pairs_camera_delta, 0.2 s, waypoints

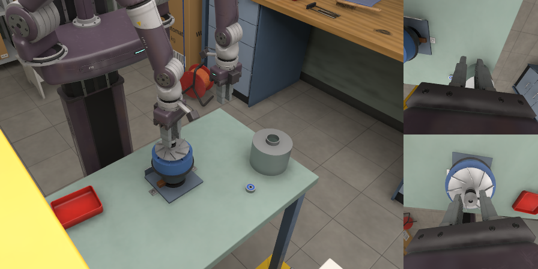R -90 11 1045, -3 75 66, -52 55 -65, 36. L 74 -121 1164, -1 75 66, 77 -41 49, 21. Base. Camera 886, 2 -75 -66

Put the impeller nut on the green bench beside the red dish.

R: position x=+0 y=+0 z=+0 rotation rx=-0.3 ry=+12.9 rz=+11.4 | L: position x=+0 y=+0 z=+0 | base forward=+0 left=+0 turn_left=+0.0
